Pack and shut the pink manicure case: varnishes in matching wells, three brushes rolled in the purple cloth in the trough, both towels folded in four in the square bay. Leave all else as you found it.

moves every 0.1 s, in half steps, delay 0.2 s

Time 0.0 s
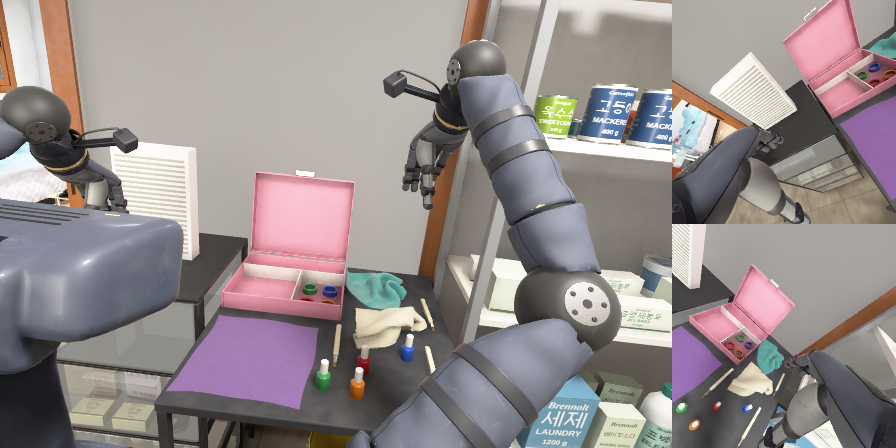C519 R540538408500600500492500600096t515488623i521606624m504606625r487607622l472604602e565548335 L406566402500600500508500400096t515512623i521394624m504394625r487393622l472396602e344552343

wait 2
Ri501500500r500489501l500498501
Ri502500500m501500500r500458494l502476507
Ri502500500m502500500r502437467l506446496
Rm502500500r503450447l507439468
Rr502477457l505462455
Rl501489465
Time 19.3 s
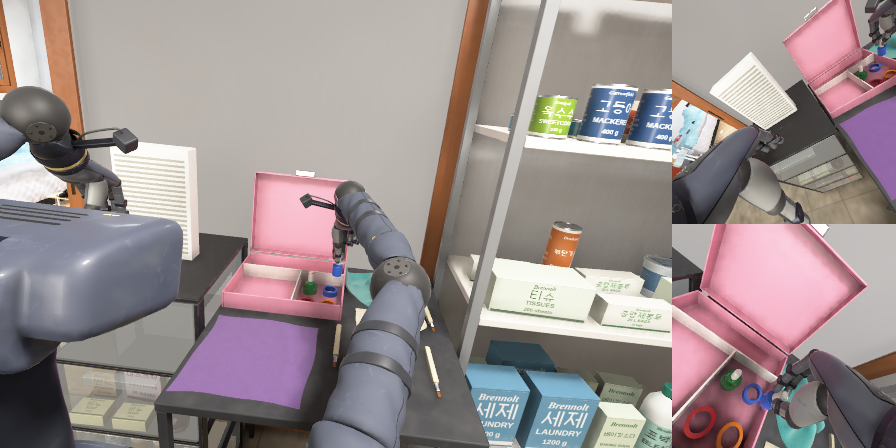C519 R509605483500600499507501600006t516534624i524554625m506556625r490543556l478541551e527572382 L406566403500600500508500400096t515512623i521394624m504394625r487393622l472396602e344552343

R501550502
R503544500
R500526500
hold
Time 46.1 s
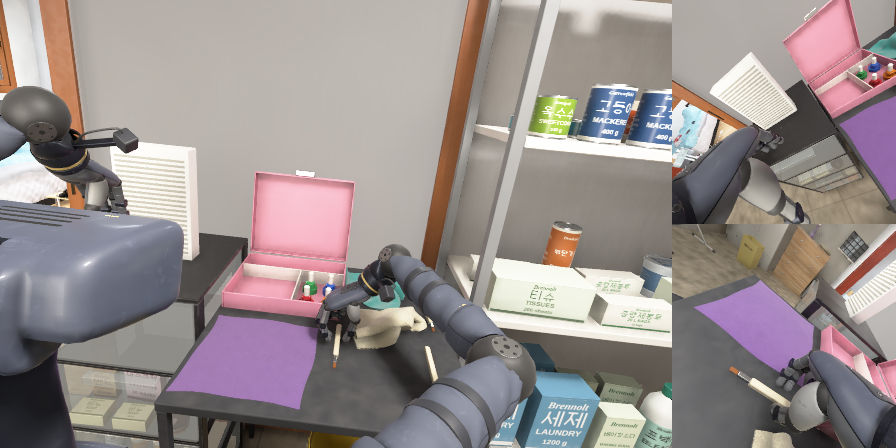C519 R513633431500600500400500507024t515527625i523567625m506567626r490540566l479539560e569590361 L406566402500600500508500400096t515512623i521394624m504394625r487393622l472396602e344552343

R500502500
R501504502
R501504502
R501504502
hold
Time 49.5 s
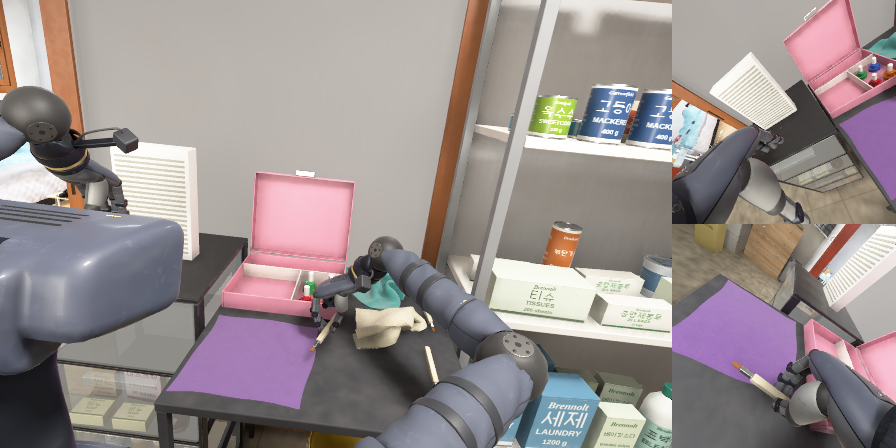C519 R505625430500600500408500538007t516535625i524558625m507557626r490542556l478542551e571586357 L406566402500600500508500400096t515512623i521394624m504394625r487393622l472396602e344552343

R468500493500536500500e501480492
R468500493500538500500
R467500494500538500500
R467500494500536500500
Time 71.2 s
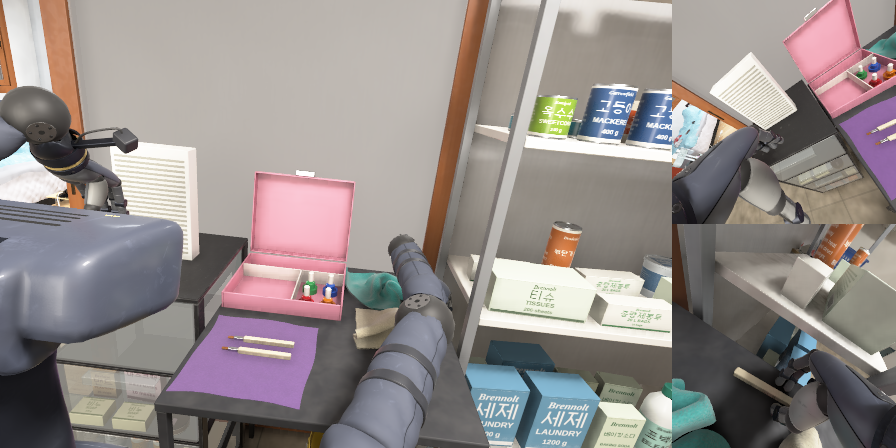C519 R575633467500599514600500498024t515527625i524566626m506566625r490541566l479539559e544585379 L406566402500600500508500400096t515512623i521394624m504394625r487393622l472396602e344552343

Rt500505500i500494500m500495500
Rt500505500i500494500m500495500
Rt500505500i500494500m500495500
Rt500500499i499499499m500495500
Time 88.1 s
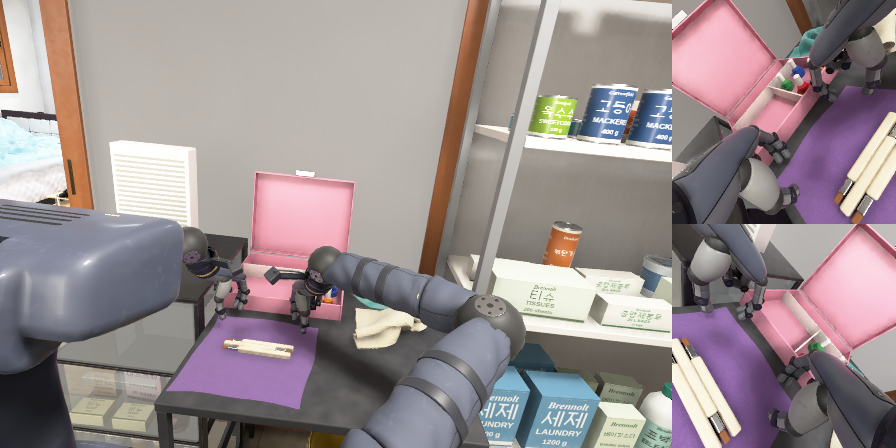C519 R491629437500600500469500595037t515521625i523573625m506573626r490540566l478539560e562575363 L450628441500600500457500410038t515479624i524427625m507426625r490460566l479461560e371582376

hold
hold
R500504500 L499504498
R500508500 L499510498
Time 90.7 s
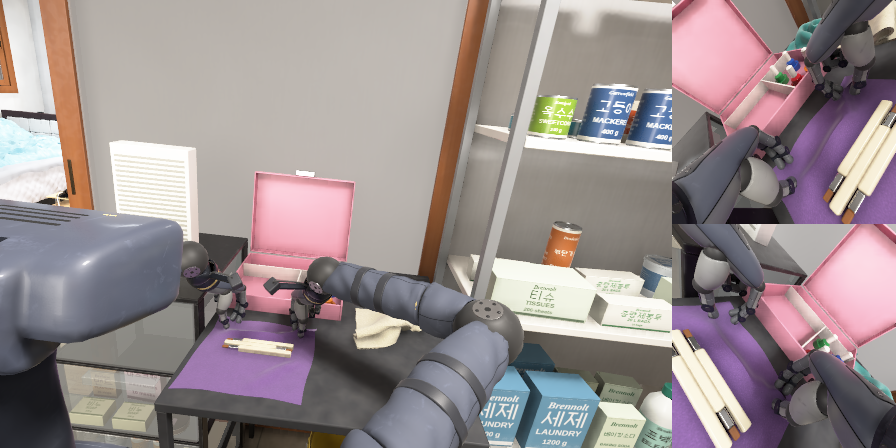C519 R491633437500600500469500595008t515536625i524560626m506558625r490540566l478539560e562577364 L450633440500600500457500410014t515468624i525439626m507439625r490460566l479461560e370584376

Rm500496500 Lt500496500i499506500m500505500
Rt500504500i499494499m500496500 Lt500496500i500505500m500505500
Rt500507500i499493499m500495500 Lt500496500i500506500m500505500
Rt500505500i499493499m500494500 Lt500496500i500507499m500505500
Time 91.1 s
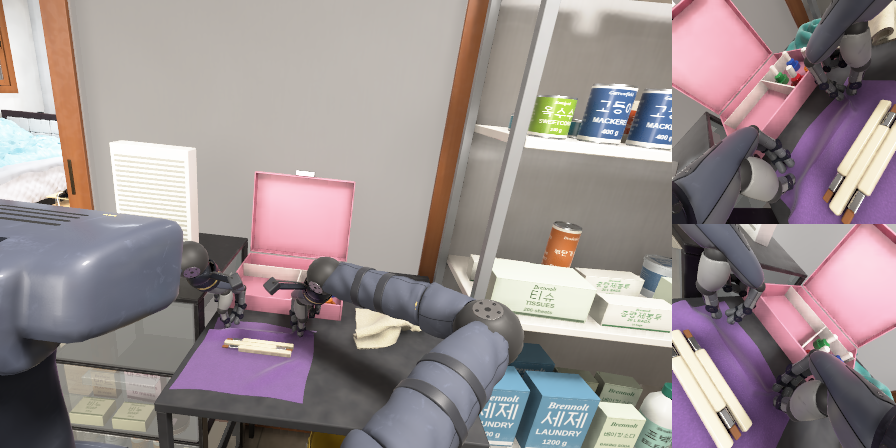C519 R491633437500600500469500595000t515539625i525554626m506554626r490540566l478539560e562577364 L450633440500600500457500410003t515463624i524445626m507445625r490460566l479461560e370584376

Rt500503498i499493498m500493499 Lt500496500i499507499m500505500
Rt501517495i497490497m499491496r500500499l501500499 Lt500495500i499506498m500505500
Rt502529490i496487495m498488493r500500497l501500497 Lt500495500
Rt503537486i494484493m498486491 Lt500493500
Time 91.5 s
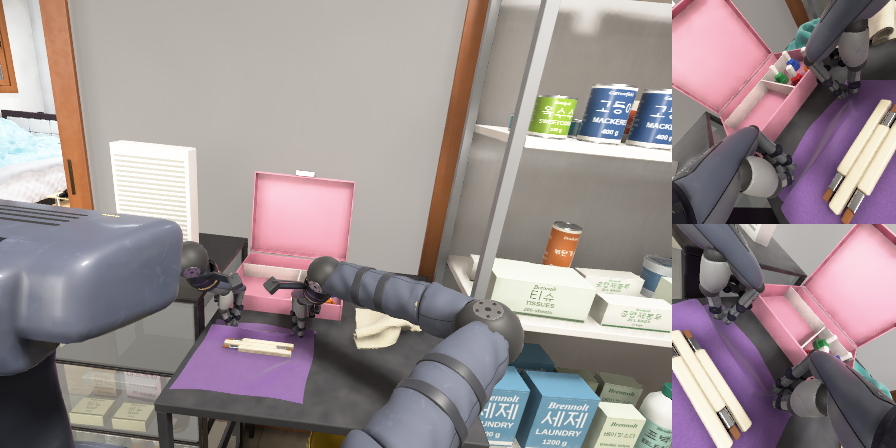C519 R491633437500600500469500595000t515536626i525551626m507550626r490540566l479539560e562577364 L450634440500600500457500410000t515460625i524452625m507451626r490460566l479461560e370584376

Rr500500497l501500497
Ri493486494r500500497l501500497 Lt501487495i498505498m499506497r500500499l500500499
Rm499486492r500500497 Lt502476490i497509496m498510494r500500497l500500497
Rr500500497l500500498 Lt503469486i495512494m497513492l501500497
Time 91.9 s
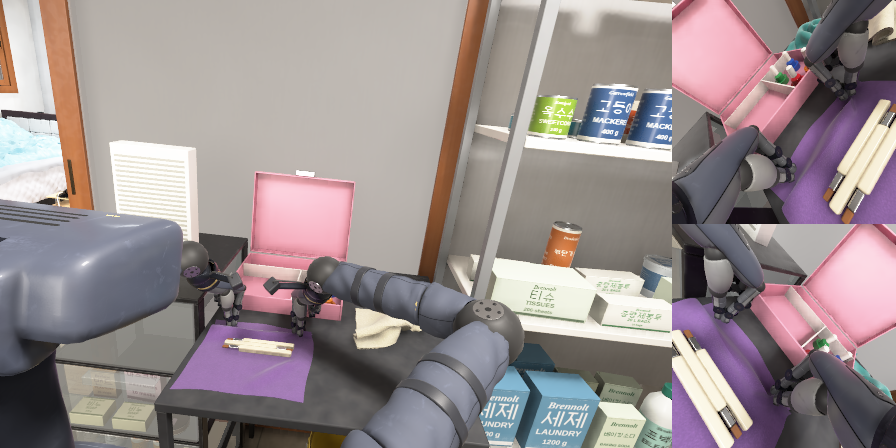C519 R491633437500600500469500595000t516541626i527549625m506549626r490540562l479539556e562577364 L450633440500600500457500410000t515459626i524453625m507452626r490460566l479461560e370584376

Rr500500497l500500498 Lr500500497
Rt502533486l500501498 Lr500500497l501499498
Rr500501498l500501498 Li495509496l501500498
Lr500500497l500500498
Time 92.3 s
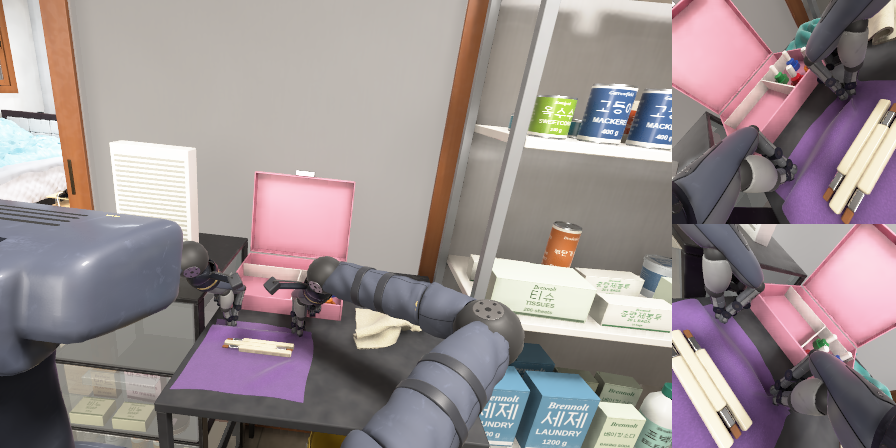C519 R491633437500600500469500595000t517541626i527549625m507550626r491540558l479540553e562577363 L450634440500600500457500410000t515458625i525455624m507453625r490460562l479460556e370584376

Rr499501499l500501499 Lr500500497l500500498
Rr499501499 Lt502472487
Rl500501499 Lt501483493i497503498m499504496r500500501l501500500
Rr500501499l500501499 Lt500505499i499488502m500488500l500500502
Rr500502499 Lt499519500i500477502m500479501r500499505l500501506
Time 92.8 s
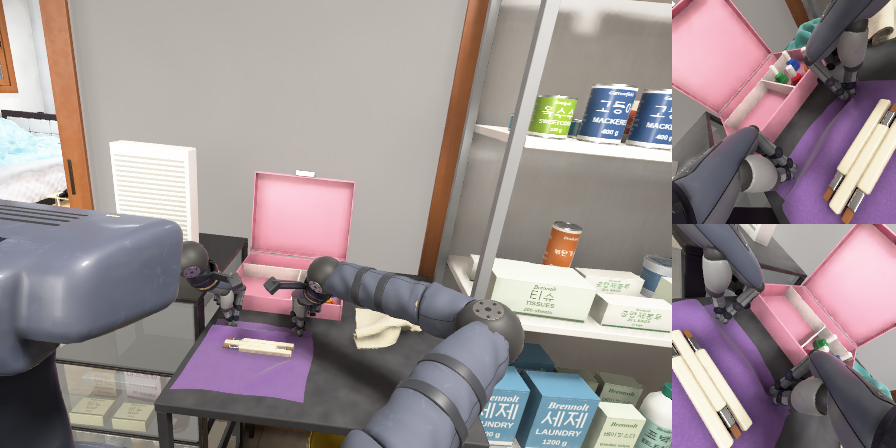C519 R491633437500600500469500595000t517541626i527549625m507550626r490541557l479541551e562577363 L450634440500600500457500410000t516457625i525454624m507453625r490460559l479460554e370584376

Lt500521500i501476502m500481501l500501505
Lt500520499i500480498m499485500r500500504
Lt500509499i498486497
Lt500503500i498491498m499496500r500500502
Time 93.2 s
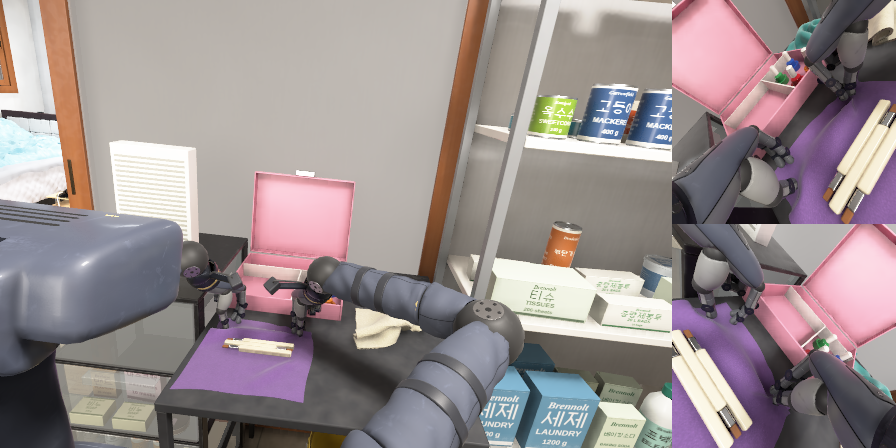C519 R491633437500600500469500595000t517541626i527549625m507550626r490543556l478542551e562577363 L450633440500600500457500410030t515476625i525432626m507432625r490459564l479461559e370584376

Li499496500
Li500502501
Lt499500500m500498500
Li501503501
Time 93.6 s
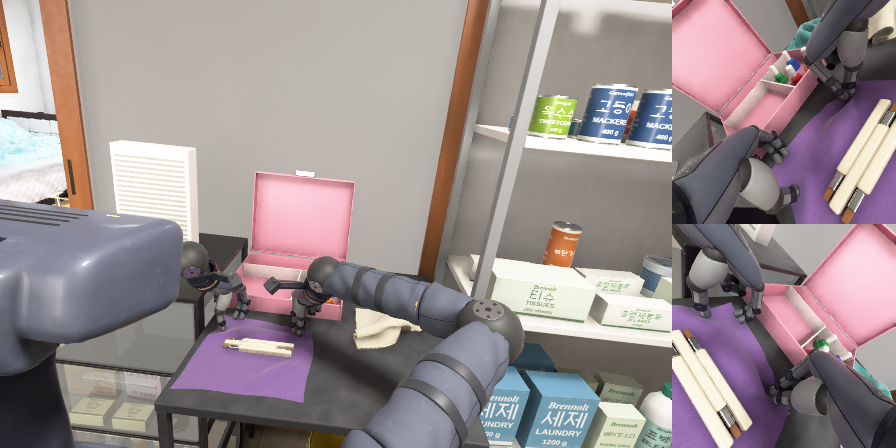C519 R491633437500600500469500595000t517541626i527549625m507550626r490543556l478542551e562577363 L450634440500600500457500410038t515479625i523424625m506428625r490459566l479461559e370584376

Lm500499500
hold
Lt500499500i500501500m500501500
hold
L500504500503500498500t501500500
L500506500508500497500
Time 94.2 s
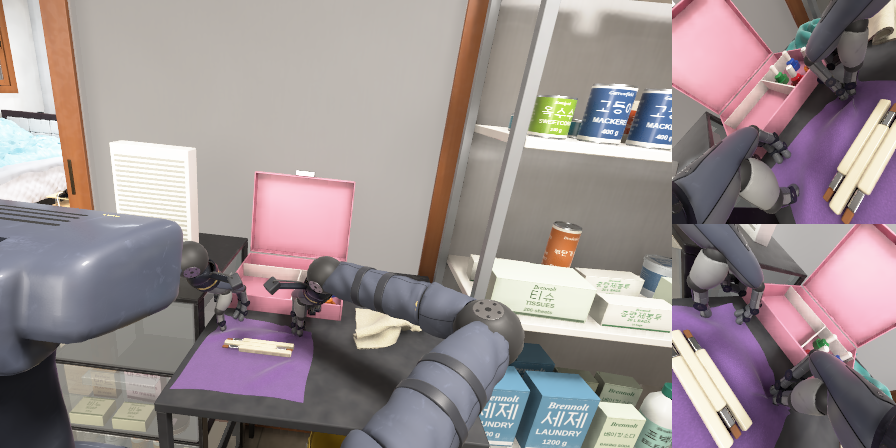C519 R491633437500600500469500595000t517541626i527549625m507550626r490543556l478542551e562577363 L450634440500600500457500410036t515479624i524428625m506428625r490459566l479461559e370584376

L498508501506500498500t501500500
L498508501
hold
hold
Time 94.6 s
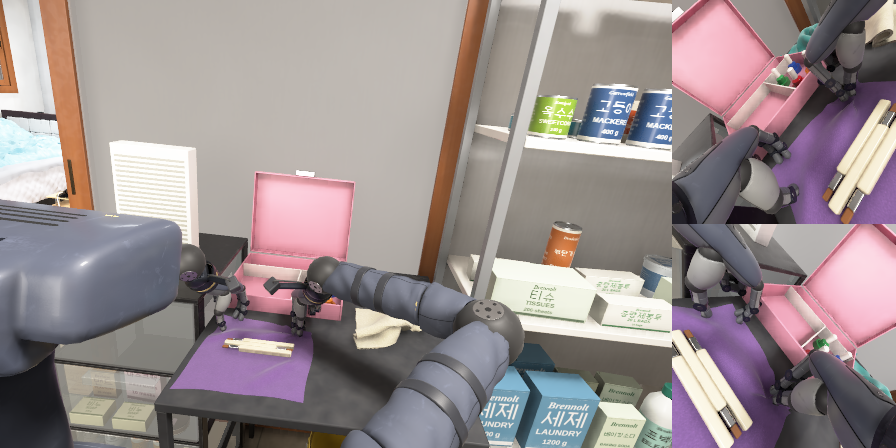C519 R491633437500600500469500595000t517541626i527549625m507550626r490543556l478542551e562577363 L450633440502600504457504410036t515478624i524428625m506428625r490459566l479461559e369585375

Lt500496500i500505500m500505500
hold
Lt500496500i500505500
Lt500496500i500506500m500505500
Lt501496500i500505500
L500508503t501496500i500506500m500505500
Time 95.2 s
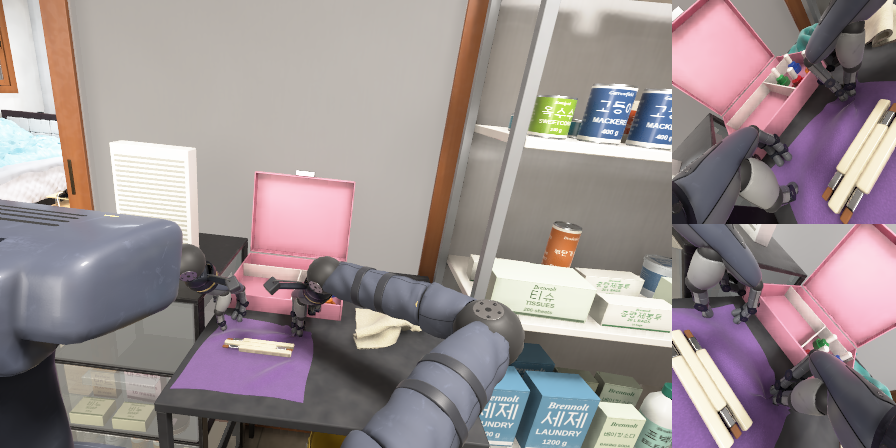C519 R491633437500600500469500595000t517541626i527549625m507550626r490543556l478542551e562577363 L450633440502600504457504410028t514476624i524433626m506433625r490459566l479461559e369585375

Lt501496500i500506500m500505500
Lt500496500i500506500m500505500
Lt500496500i500506500m500505500
Lt500496500i500506500m500505500
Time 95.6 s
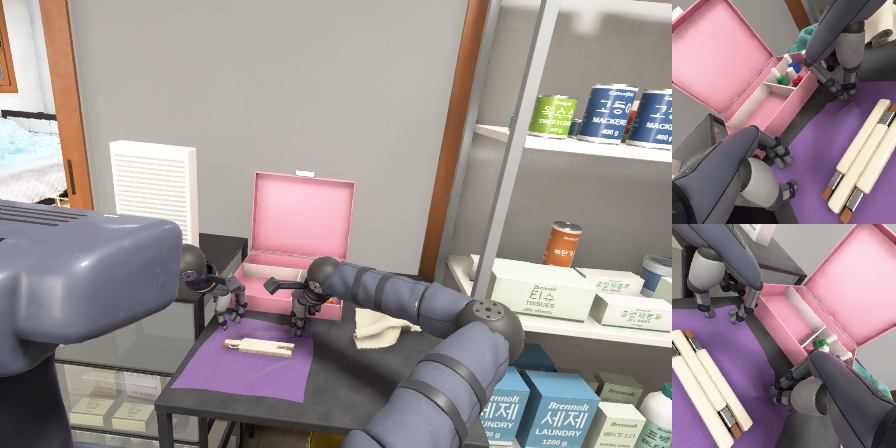C519 R491633437500600500469500595000t517541626i527549625m507550626r490543556l478542551e562577363 L450633440502600504457504410017t515472624i524441626m506439625r490459566l479461559e369585375

Lt501495500i500506500m500505500
Lt501495500i500507499m500505500
Lt501495500i500507498m500505500
Lt500495500m500505500
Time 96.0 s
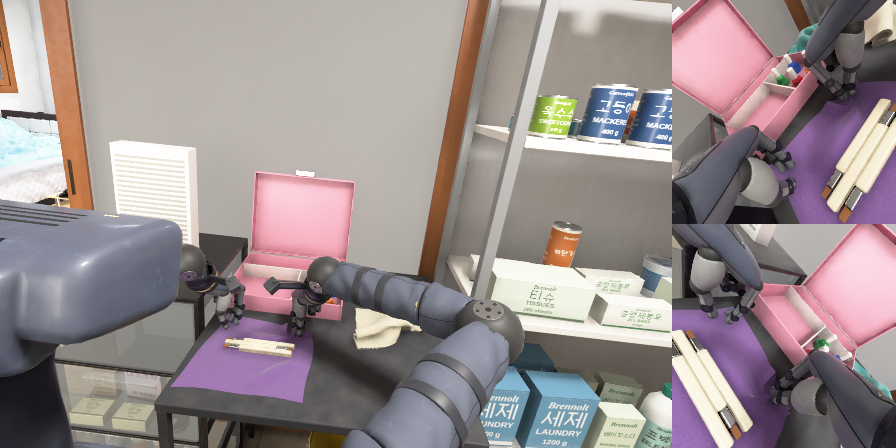C519 R491633437500600500469500595000t517541626i527549625m507550626r490543556l478542551e562577363 L450633440502600504457504410006t515468624i524448626m506445625r490459566l479461559e369585375

Lt500495500m500505500
Lt500495500m500505500
Lt500495500m500503500
Lt500494500
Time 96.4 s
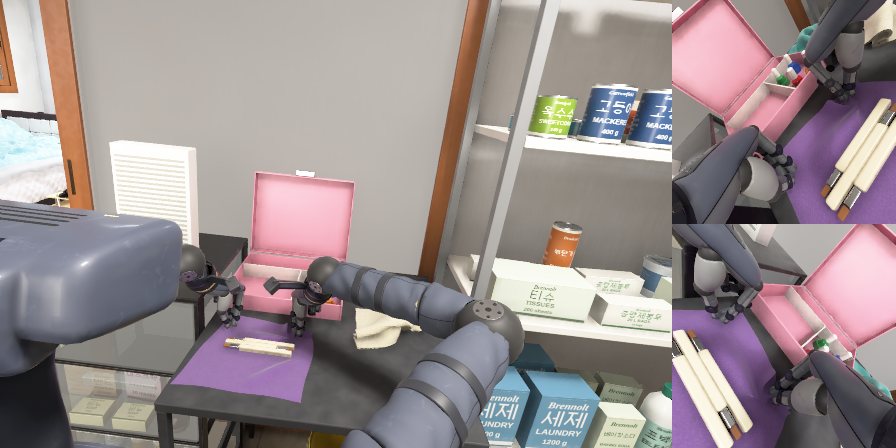C519 R491633437500600500469500595000t517541626i527549625m507550626r490543556l478542551e562577363 L450634440502600504457504410000t515463624i524453624m506451626r490459566l479461559e369585375

Lt500493499
L500504503t500492499i499498501
L500498503498500501500
L500490503t502488496i498504499m499506497r500500499l500500499
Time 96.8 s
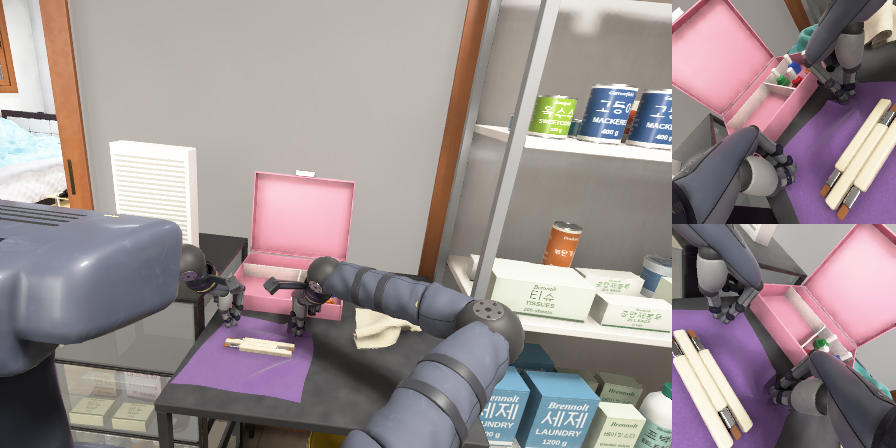C519 R491633437500600500469500595000t517541626i527549625m507550626r490543556l478542551e562577363 L450633440502600504457504410000t514460625i525452625m506452626r490459566l479461559e369585375

L500484503498500501500t502478491i496510496m498511494r500500497l500500497
L501486502t503472487i496514494m498514491l501500497
L501494502r500500497l501499497
Lr500500497l501499498
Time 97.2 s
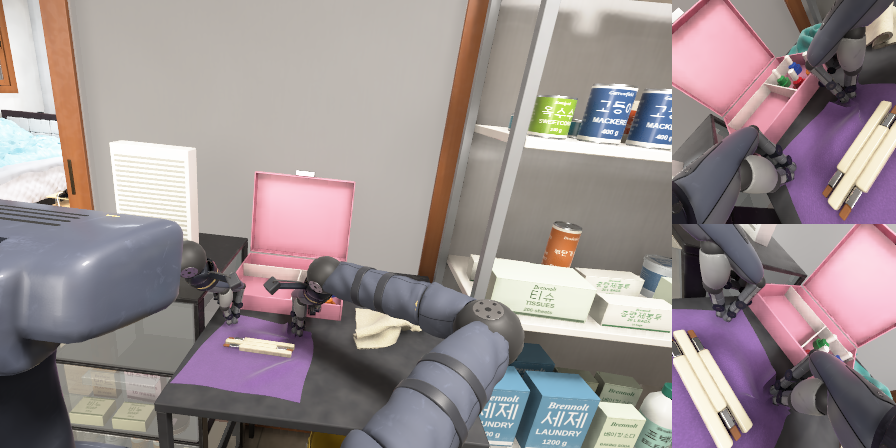C519 R491633437500600500469500595000t517541626i527549625m507550626r490543556l478542551e562577363 L450631440501600502457503410000t516457625i524450626m508453626r490459564l479461557e370583375

Lt498501500i497497501m500496500l500499499
Lr499500500l500500501
Li497498500m500495501r499500503l500501503
Lt499498499i498502499m500499500
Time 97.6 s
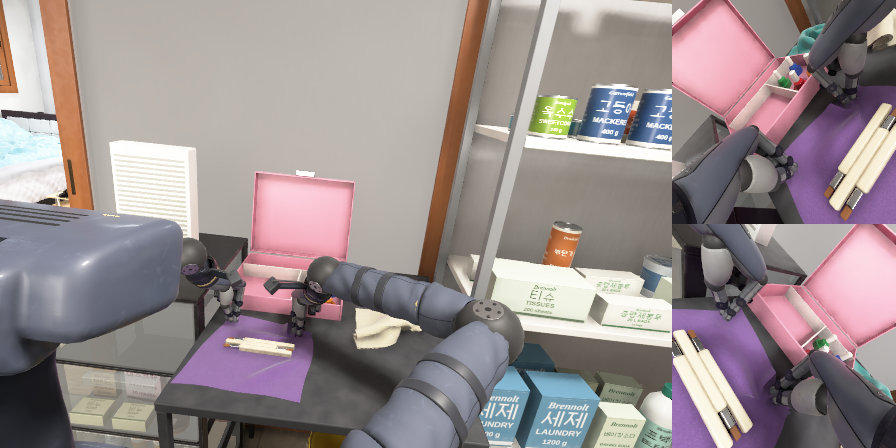C519 R491633437500600500469500595000t517541626i527549625m507550626r490543556l478542551e562577363 L450631440501600502457503410000t517455624i526450626m506453624r491460561l479460555e370583375

Lt499499499i499503499m499499501l500500501
L501500502t499502499i500500499m500496501
L505500504t499512501i501489501m500486502r500500501l500500501
L511500505t500522501i501482501m500476503r500500502
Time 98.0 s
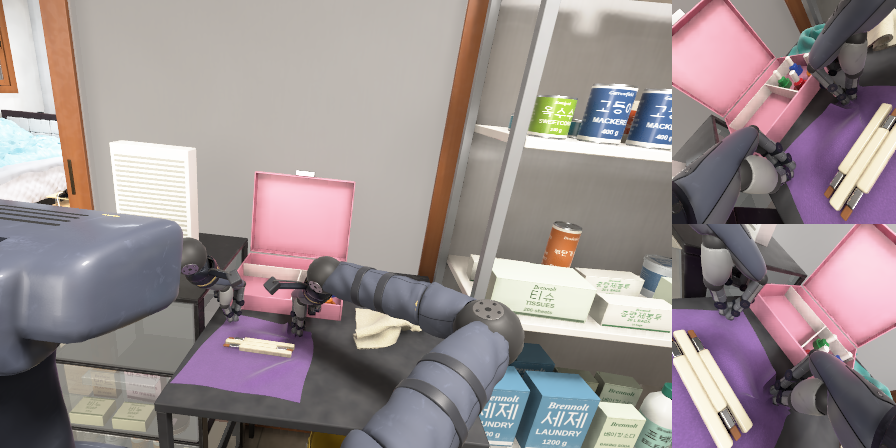C519 R491633437500600500469500595000t517541626i527549625m507550626r490543556l478542551e562577363 L450631440501600503457503410000t516455624i524448626m506452624r490460564l479461558e370583375

L512502506t500522500i500483500m500480500l500500502
L511502505i499488499m500487500
L511500505m500495499
L511500505t499502500i499497499
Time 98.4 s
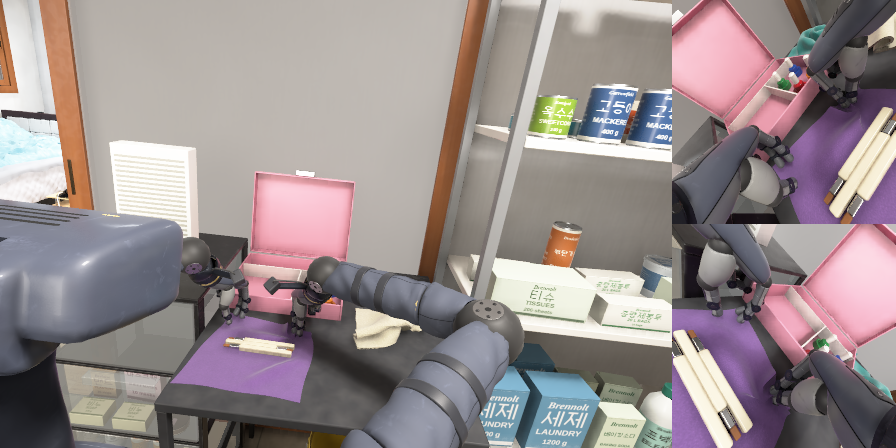C519 R491633437500600500469500595000t517541626i527549625m507550626r490543556l478542551e562577363 L452631441501600502457503410031t516476624i525431626m506430626r490460566l478461559e372584376

L511502505
L508502504m501500500
L502500503
hold
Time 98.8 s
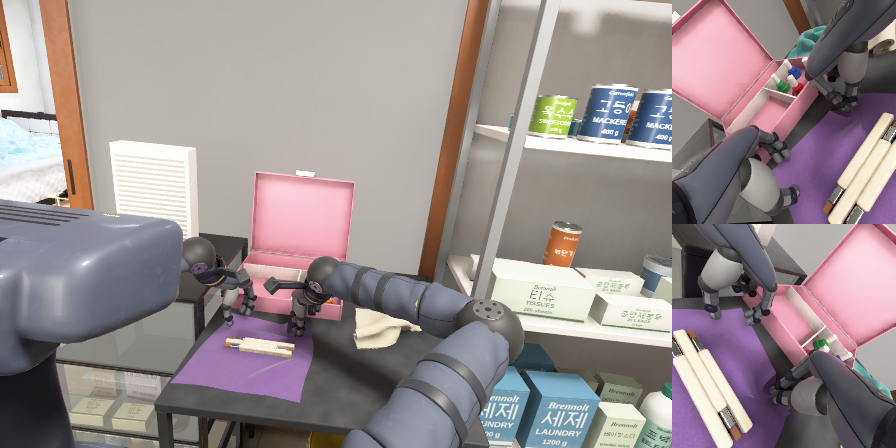C519 R491633437500600500469500595000t517541626i527549625m507550626r490543556l478542551e562577363 L454631442501600502457502410039t515480624i524427625m506426626r490460566l478461560e374584377

hold
hold
L501506502
L501510502
L500514500e500500500
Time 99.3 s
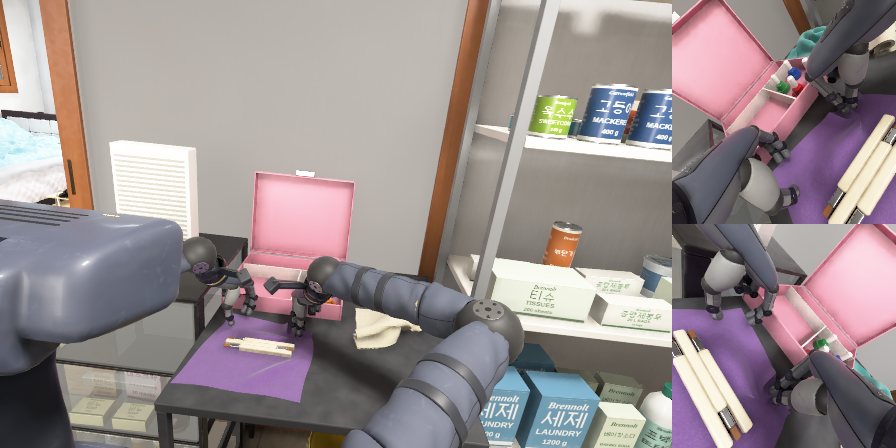C519 R491633437500600500469500595000t517541626i527549625m507550626r490543556l478542551e562577363 L455631442501600503457503410039t515480624i524427625m507426626r490460566l478461560e374584377

L500514500e500498500
L498512501
L498512501
hold
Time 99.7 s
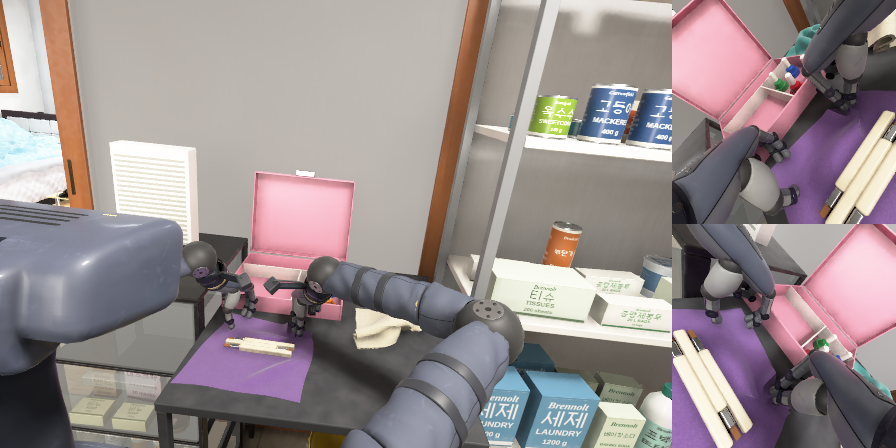C519 R491633437500600500469500595000t517541626i527549625m507550626r490543556l478542551e562577363 L454634442501600503457503410039t515480624i524427625m507426626r490460566l478461560e374584377

hold
Lt500500501
hold
Lt500497501i500503501m500505500
Lt500495500i500510500m500506500
Lt500495500i500507500m500506500
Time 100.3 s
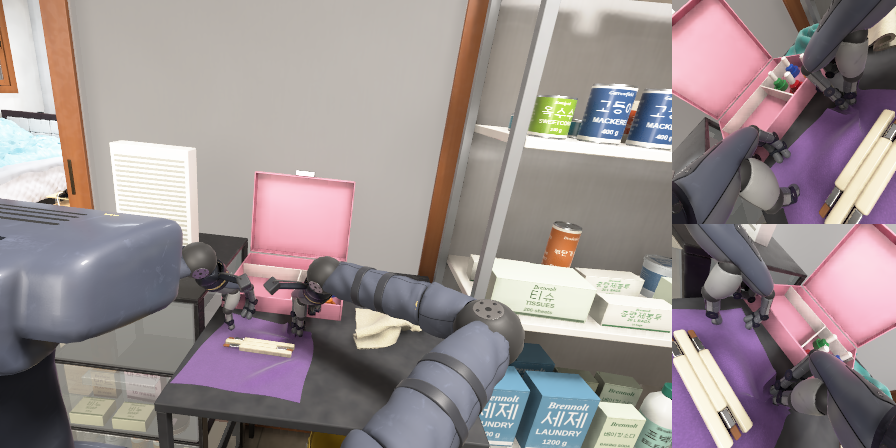C519 R491633437500600500469500595000t517541626i527549625m507550626r490543556l478542551e562577364 L454633442501600502457503410037t515479625i524427625m507427626r490460566l478461560e374584377

Lt500494500i500506500m500506500
Lt500495500i500503500
Lt500495500
Lt500494499i500503499m499503499
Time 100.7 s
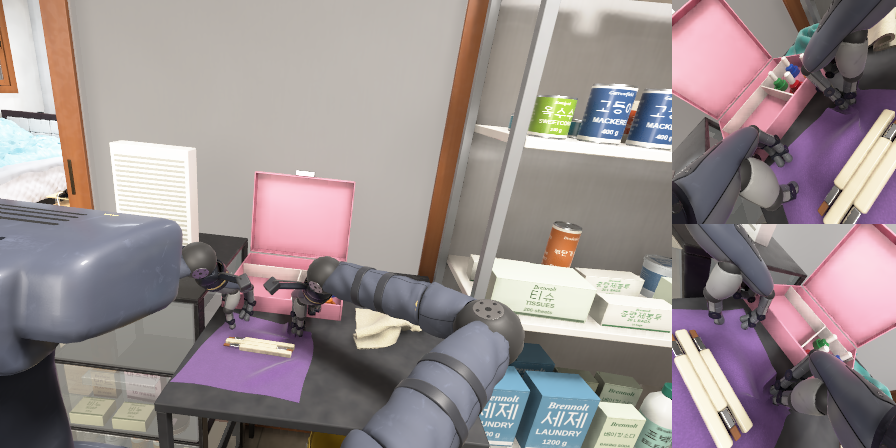C519 R491633437500600500469500595000t517541626i527549625m507550626r490543556l478542551e562577364 L454633442501600502457502410024t515474625i524436626m507435626r490460566l478461560e374584377

Lt501485496i499508498m499508497r500500498l501500498
L501508502t500498500i500499500m500501500r501500500l501500500
Li500497501m500498501r500500501
Lt500507502r500500501
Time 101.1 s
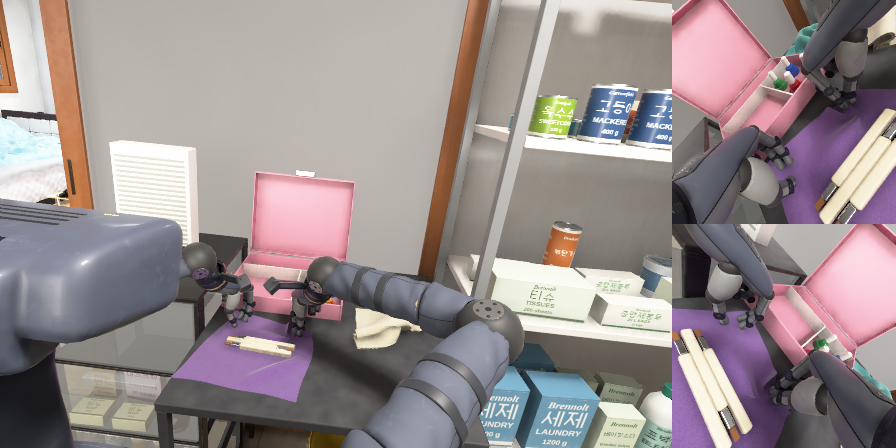C519 R491633437500600500469500595000t517541626i527549625m507550626r490543556l478542551e562577363 L454634442501600502457502410008t515464623i523441624m506441624r490460565l479461559e374585377

hold
Lt500507502
Lt500510501i500496500m500496500
Lt500520501i500488500m500488500
Lt500521500i500490500
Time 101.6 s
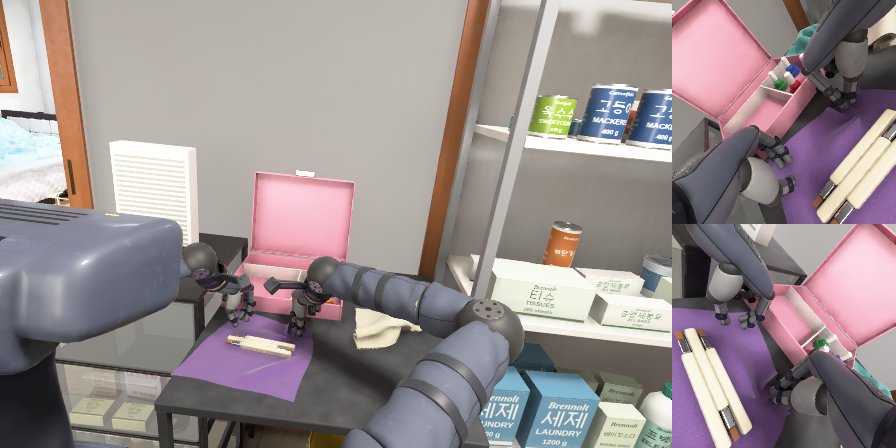C519 R491633437500600500469500595000t517541626i527549625m507550626r490543556l478542551e562577363 L455634442501600503457503410017t515468624i524436626m506436625r490460566l479461560e374584377

Lt500519500
hold
hold
Lt500503500
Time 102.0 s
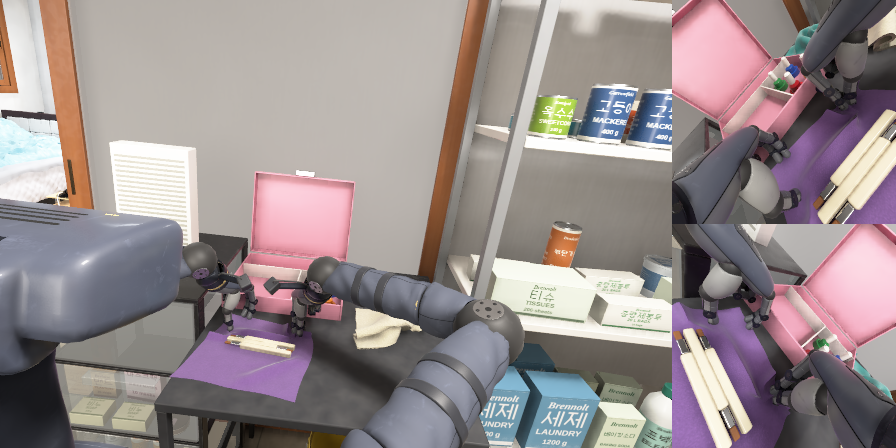C519 R491633437500600500469500595000t517541626i527549625m507550626r490543556l478542551e562577363 L455634442501600503457503410047t515488624i524426626m506425625r490460566l479461560e374584377

Lt500493500i500503499m500503499
Lt501482498i499508498m500507498r500500497l500500498
Lt502472496i499511498m500511497
Lt502474495i499510498m500510497r500500497l501500497
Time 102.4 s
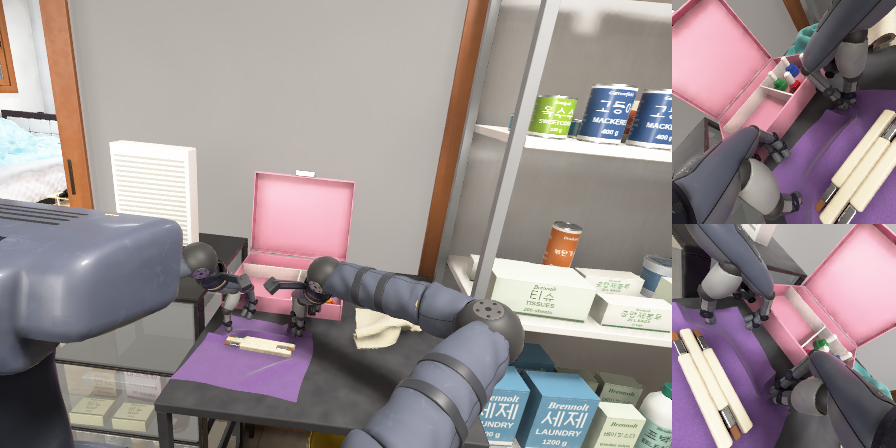C519 R491633437500600500469500595000t517541626i527549625m507550626r490543556l478542551e562577363 L455634442501600502457502410040t515484624i523429625m506428624r490460565l479461559e374584377

Lt499508502i501492502m500493502r500500502l500500502
Li501488502m500490503r500500502l500500502
L498504501497500500500i502485502r500500502
L498510501494500502500t500512502r500500501
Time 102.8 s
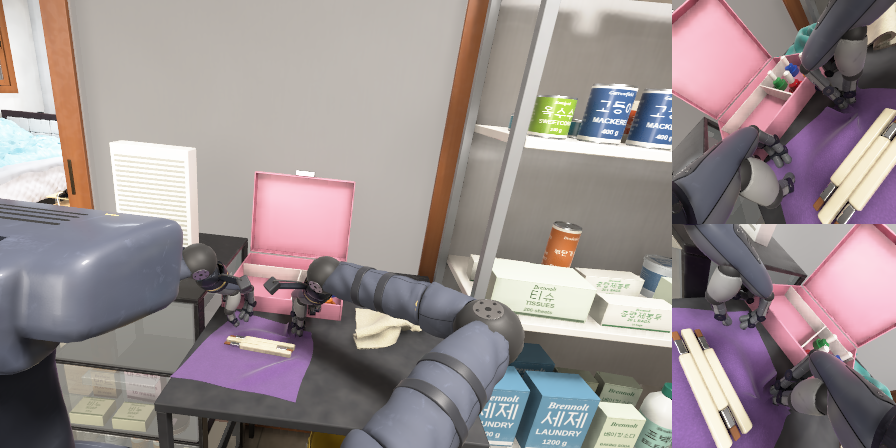C519 R491633437500600500469500595000t517541626i527549625m507550626r490543556l478542551e562577363 L455634442501600503457503410028t515472623i523430625m506428625r490460565l479461559e374585377

Lt500509501i500499500
Lt500510501i500502500
Li499502500m500498500
Lt500509500
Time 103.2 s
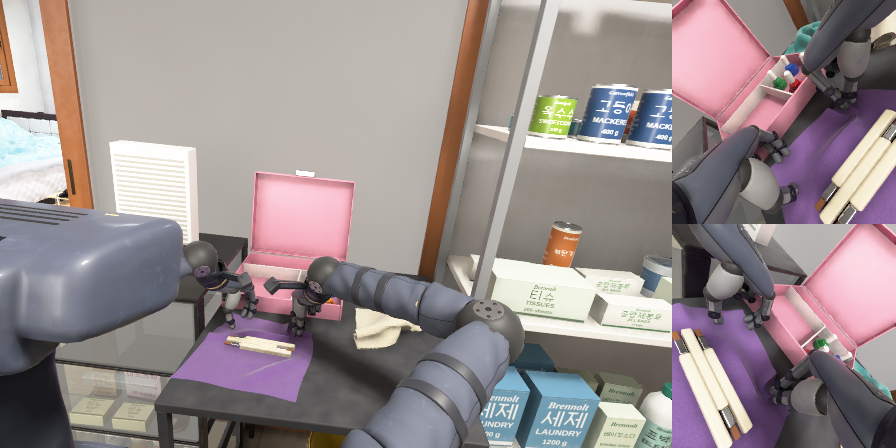C519 R491633437500600500469500595000t517541626i527549625m507550626r490543556l478542551e562577363 L454634442500600501457501410037t515478624i524425625m506427625r490460566l479461559e375585377

hold
Lt500508501m501499501
L500510500t500497501i500505501m500505501
Lt500490500i501510500m500510500
Lt500488500i501505500m500505500
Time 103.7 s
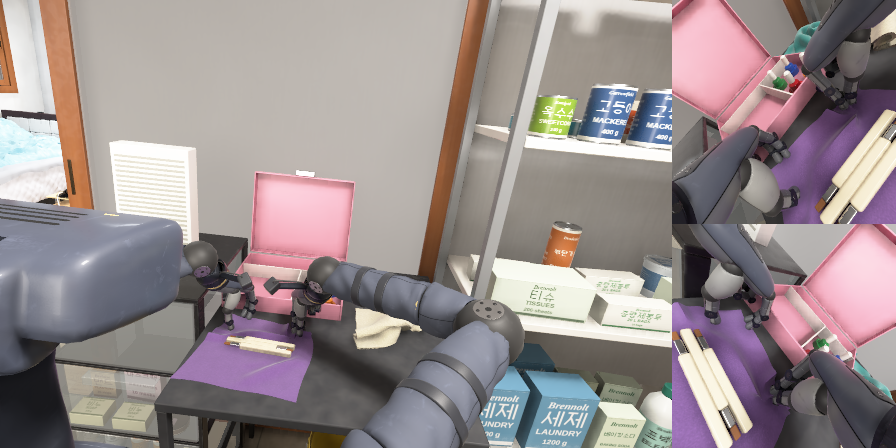C519 R491633437500600500469500595000t517541626i527549625m507550626r490543556l478542551e562577364 L455634442501600501457501410040t515482624i523427625m506426625r490460566l479461559e375585377

Lt500495500i500506500m500505500
Lt500496500m500503500
Li500501500m500501500
Lt501487497i499506498m500505498r500500499l500500499
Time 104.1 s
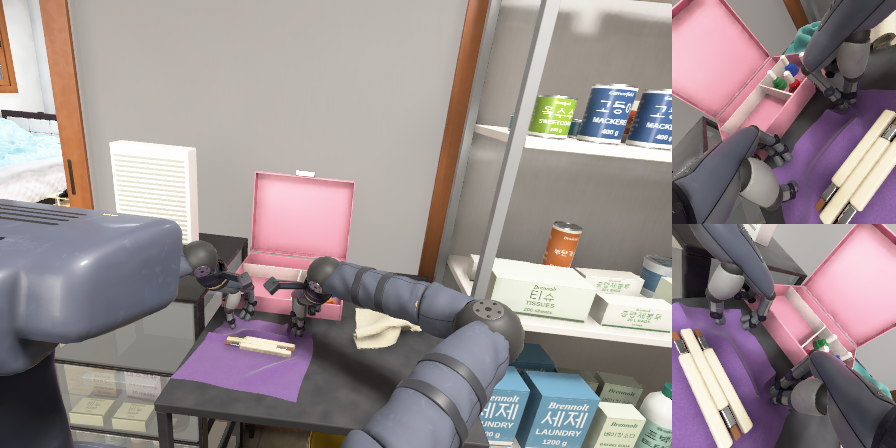C519 R491633437500600500469500595000t517541626i527549625m507550626r490543556l478542551e562577364 L455634442500600500457501410025t515474625i524435626m506434625r490460566l479461559e375585377

Lt502478493i499510496m500510496r500500497l501500497
Lt503477492i498511497m499511496
Lt502487496r500500497
Lt501496499i500502500m500502500r500500497l501500498
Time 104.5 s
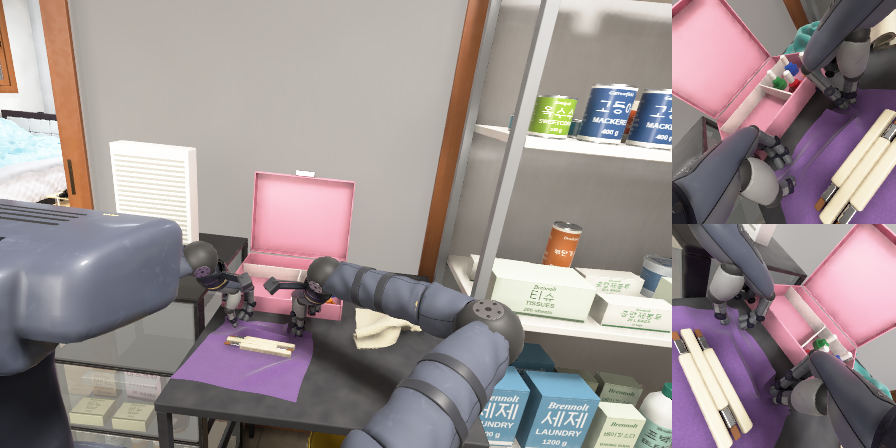C519 R491633437500600500469500595000t517541626i527549625m507550626r490543556l478542551e562577363 L455634442500600500457500410001t516458621i523443623m506442623r490460564l479461557e375585377

Lt500499500i500501500m500500501l500500498
Lt500501501i500500501r500500497l500500498
Lt500504502i500499501m500500501r500500497l500500498
Lr500499498l500499498
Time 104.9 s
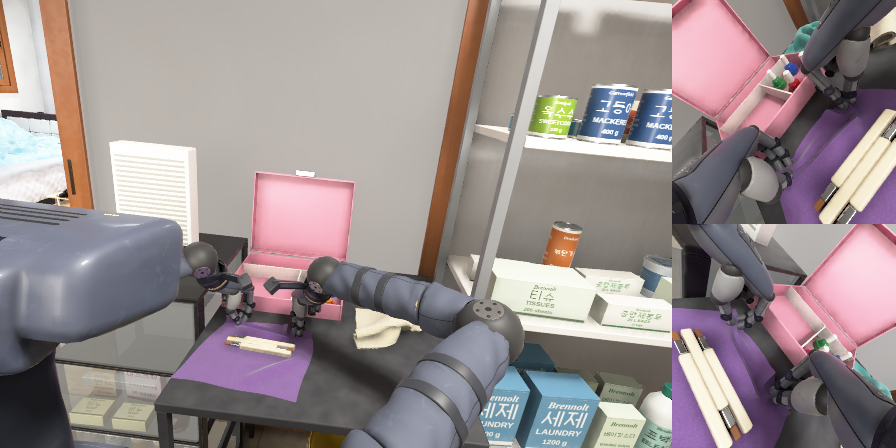C519 R491633437500600500469500595000t517541626i527549625m507550626r490543556l478542551e562577363 L455634442501600501457501410000t516458621i523444623m506443623r490460561l479461555e375585377

Lt500503501i501499501m501499501
Lt500503501r500498500l500499500
Lt499504501i501498501r500499502l500500502
Lr500500503l500500503
Lr500501503
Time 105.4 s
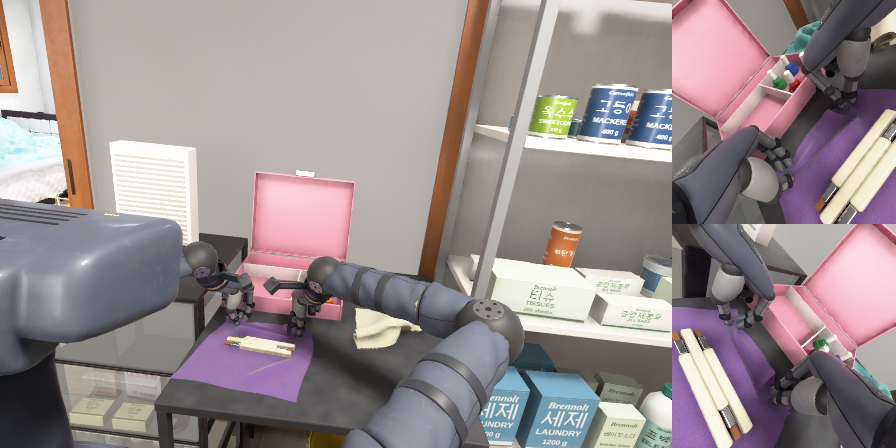C519 R491633437500600500469500595000t517541626i527549625m507550626r490543556l478542551e562577364 L454634442501600501457501410003t516462623i523444624m507443624r490458559l478460553e375585377

Lt500494499i500502500m499502500
L500504500t502484494i499507498m499507497r499500500l501500500
Lt503474488i498512495m499512494r499499498l501500498
Li498512495m499512494r500500497
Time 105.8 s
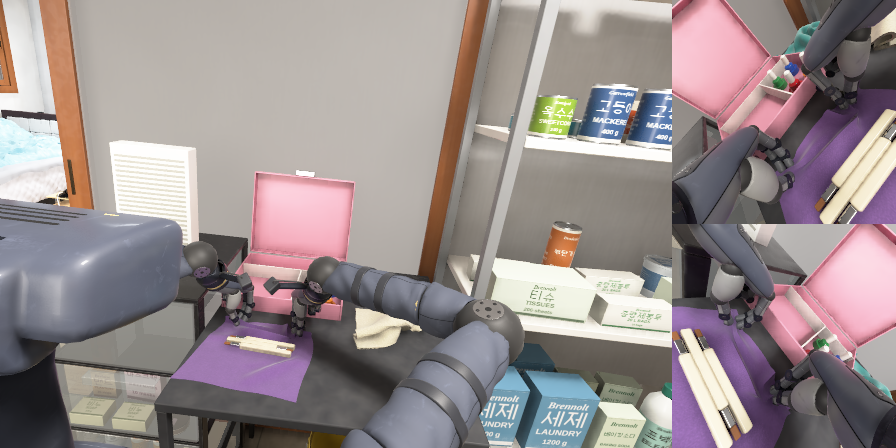C519 R491633437500600500469500595000t517541626i527549625m507550626r490543556l478542551e562577364 L454634442500600500457501410000t516459623i523446624m506445624r490459562l478460556e375585377

Lt503476489r500499497l500500498
Lr500499497l500500498
Ll500499498
Lt502477488i496513495m501508496r500499498l500499498
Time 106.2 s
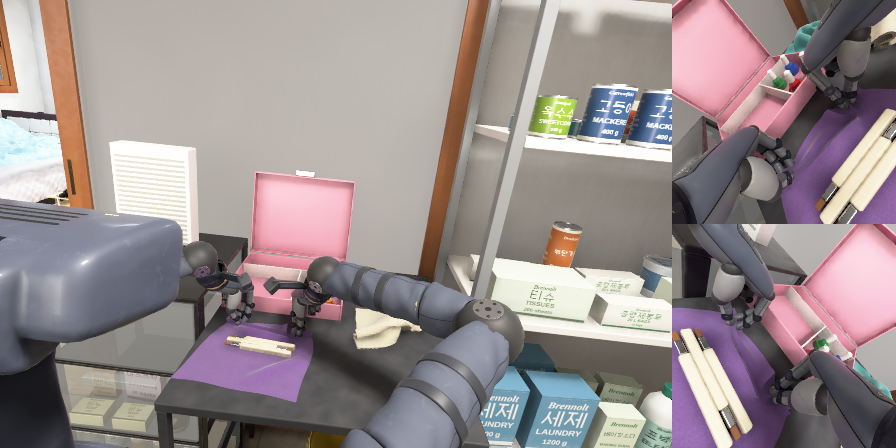C519 R491633437500600500469500595000t517541626i527549625m507550626r490543556l478542551e562577363 L454634442500600500457501410000t517457622i525446624m504449622r490458558l478460553e375585377

Lr500499498
hold
Lm499509496
Lt502476489
